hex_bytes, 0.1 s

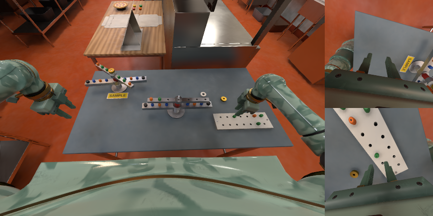R 410 534 298, 0 100 0, -31 0 -95, 30. L -404 429 238, 2 100 0, -4 0 100, 39. Base. Camera 616, 0 86 51, 100 0 0

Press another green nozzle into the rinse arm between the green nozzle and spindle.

8297F6861800800800B94800800800800800800A48800800800
